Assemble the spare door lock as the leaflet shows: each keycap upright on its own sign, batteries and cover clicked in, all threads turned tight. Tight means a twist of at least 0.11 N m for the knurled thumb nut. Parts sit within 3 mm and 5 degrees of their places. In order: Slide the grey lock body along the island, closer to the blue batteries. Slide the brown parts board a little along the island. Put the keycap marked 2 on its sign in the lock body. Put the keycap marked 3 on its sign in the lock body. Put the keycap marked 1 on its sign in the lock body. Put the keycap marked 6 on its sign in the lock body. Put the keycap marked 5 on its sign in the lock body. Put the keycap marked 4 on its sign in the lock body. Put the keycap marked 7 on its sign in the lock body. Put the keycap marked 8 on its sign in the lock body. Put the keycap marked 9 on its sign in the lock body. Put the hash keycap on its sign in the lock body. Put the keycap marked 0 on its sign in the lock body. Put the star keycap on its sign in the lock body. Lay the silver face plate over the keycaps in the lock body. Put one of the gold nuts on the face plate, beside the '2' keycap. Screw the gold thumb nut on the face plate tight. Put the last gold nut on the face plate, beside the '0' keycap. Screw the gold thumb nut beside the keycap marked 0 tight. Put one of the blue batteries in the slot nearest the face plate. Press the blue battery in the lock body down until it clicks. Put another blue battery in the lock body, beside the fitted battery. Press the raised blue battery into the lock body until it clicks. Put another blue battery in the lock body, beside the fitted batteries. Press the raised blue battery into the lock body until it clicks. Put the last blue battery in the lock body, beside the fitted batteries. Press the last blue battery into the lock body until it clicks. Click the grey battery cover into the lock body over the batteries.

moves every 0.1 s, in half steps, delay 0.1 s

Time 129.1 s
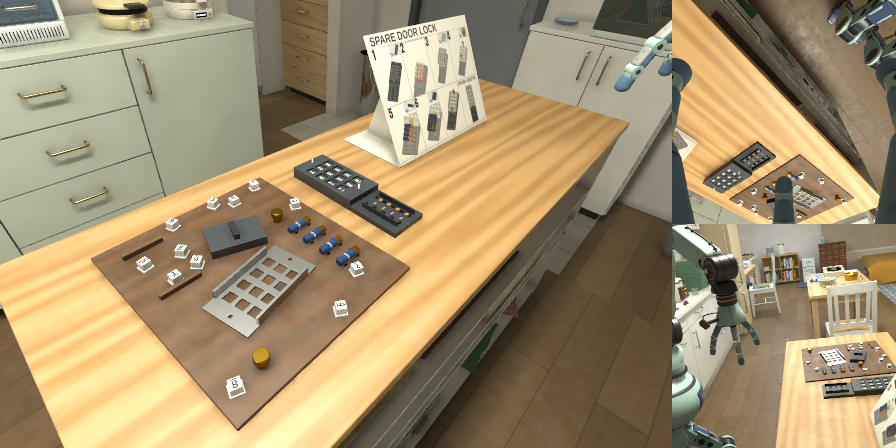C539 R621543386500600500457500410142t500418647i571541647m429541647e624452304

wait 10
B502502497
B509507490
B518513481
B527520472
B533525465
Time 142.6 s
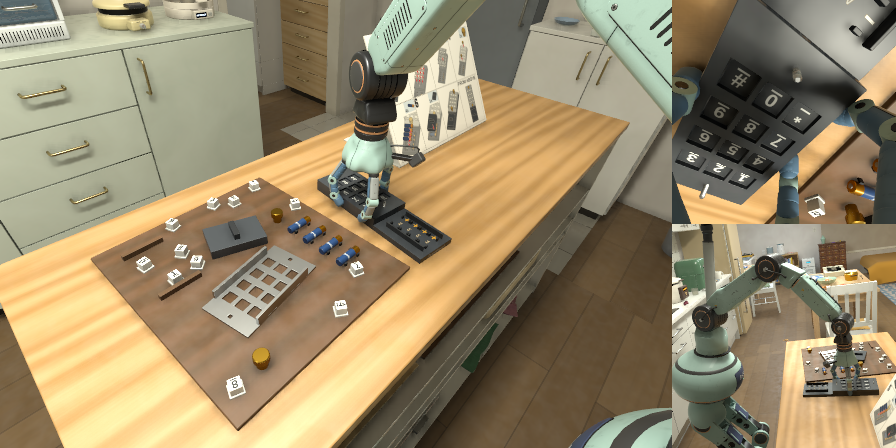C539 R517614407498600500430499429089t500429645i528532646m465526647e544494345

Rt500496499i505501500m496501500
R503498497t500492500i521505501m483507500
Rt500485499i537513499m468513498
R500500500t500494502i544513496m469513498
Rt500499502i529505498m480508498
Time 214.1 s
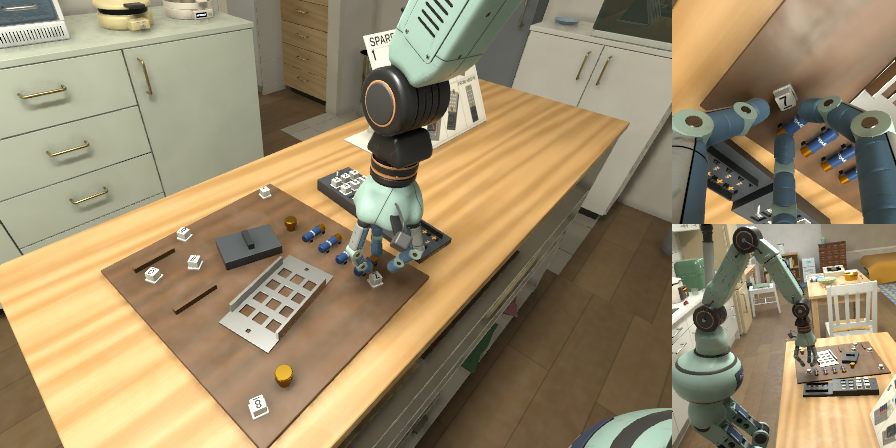C539 R520604356500600500412500547027t500478647i518511646m482511646e546467318

hold
hold
R500506500
R500514500500498500500
R498524499
R498530499500498500500
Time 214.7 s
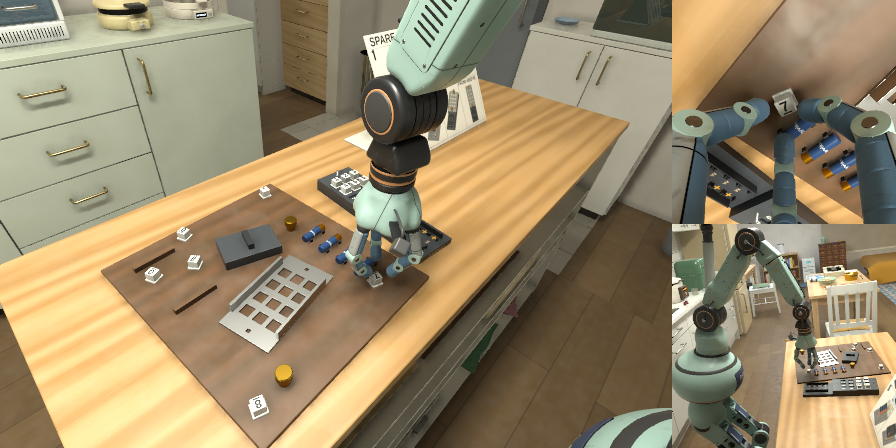C539 R520607356500600500411500546027t500478647i518511646m482511646e545469319

R498524499
R500514500
R500508500
hold
hold
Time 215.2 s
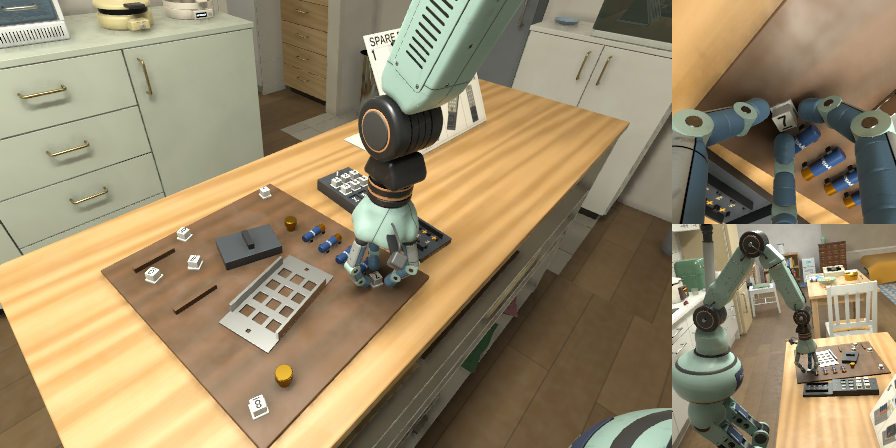C539 R519611356500600500411500545027t500478647i518511646m482511646e543472322

Rt500505500i496497500m503498500
hold
Rt500505500
Rt500505500i496498500m503498500
Rt500505500i496498500m503498500
Rt500500499i496498500m499500500
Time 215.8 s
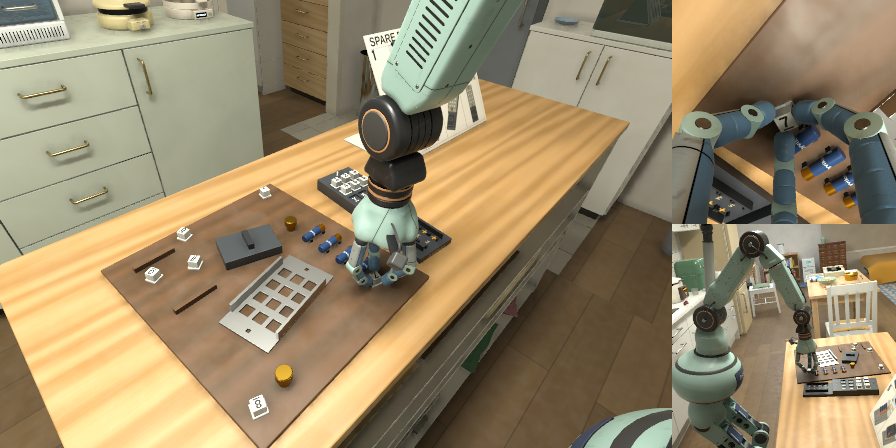C539 R519611356500600500411500545018t500484647i515508647m484509646e543472322

Rt500503498i496498498m503498498
Rt500506497i493496496m507495496
Rt500504498i497498497m506497497
Rt500503499
Rm505497498
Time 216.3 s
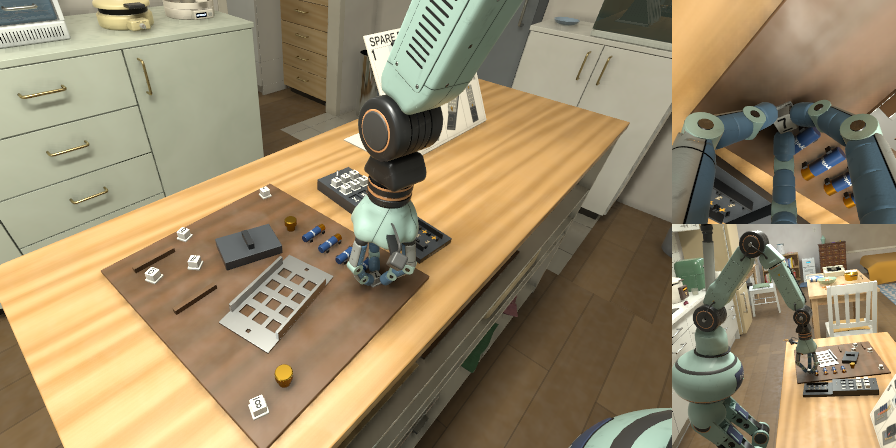C539 R519611356500600500411500545015t500485646i512507646m485509646e543472322

hold
hold
R500486500
R500470500
R500450503500506500500
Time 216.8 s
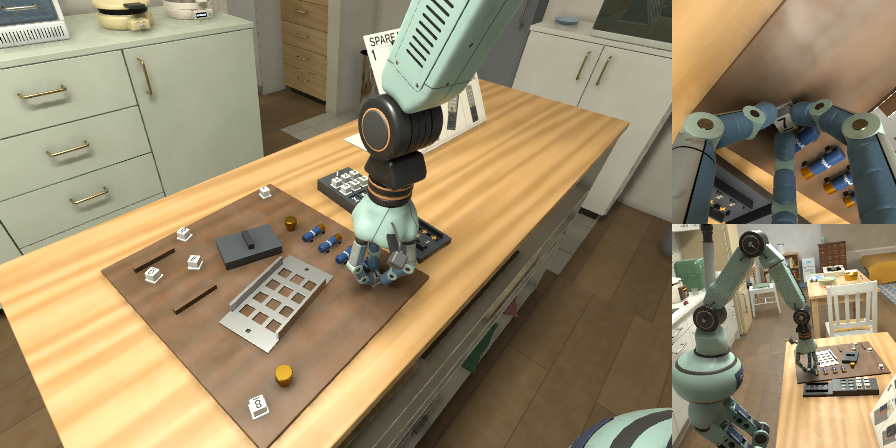C539 R519610356500600500411500545016t500485646i513507646m485509646e543471322

R501438508500516500500
R499452523500538500500
R496472539499560502500
R493488549499576502500t500504498i496499498m505495497
R494498555497586500500t500505498i495498498m506495497
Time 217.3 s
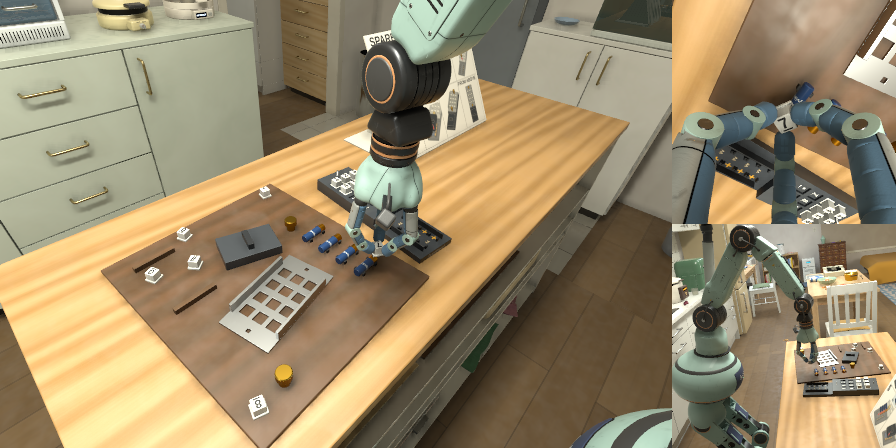C539 R519598361499600500427499568015t500485646i513507646m485509646e548466317

R495500556497590500500
R494500555499590502500m506495497
R494500555499590502500
R494500555497588500500
R495500556497590500500
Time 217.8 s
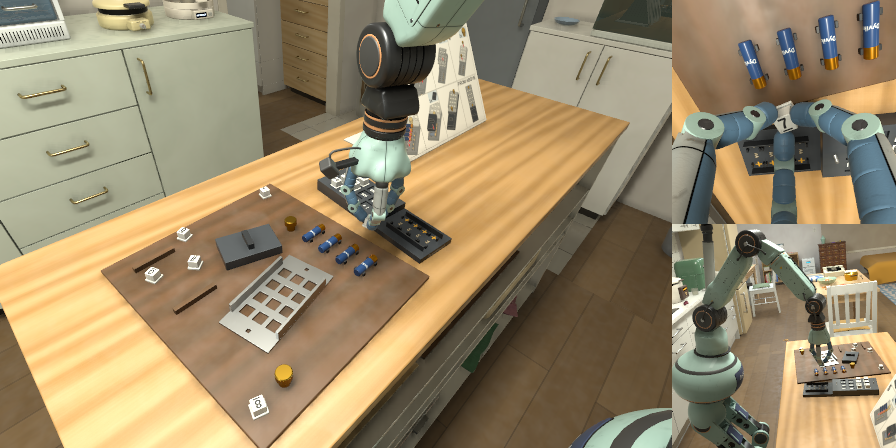C539 R517597376498600498504502600015t500485646i512507646m485509646e547471325

R495500556497590500500
R494500555497590500500
R495500553497590500500
R495500553497590500500
R495500556496592499500
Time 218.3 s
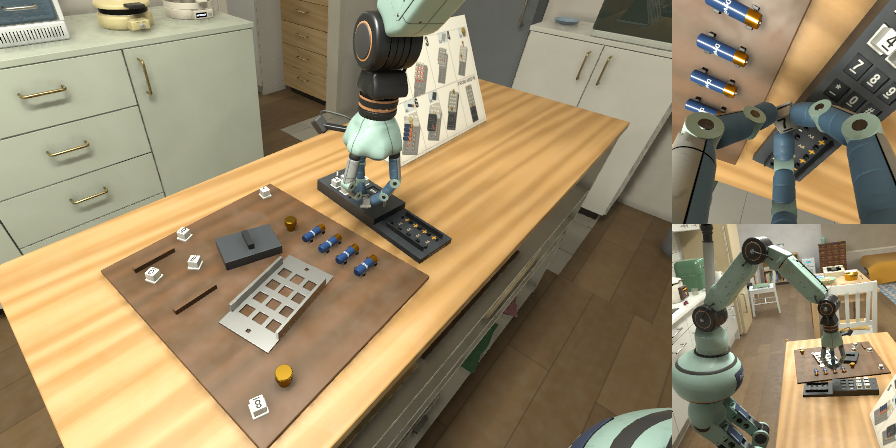C539 R515597391496600497578505562015t500485646i512507646m485509646e546478333

R495500556496590499500
R494502555496586499500
R494512545497574497500i496499499m507494497
R496524536498560499500
R498526522500536500500
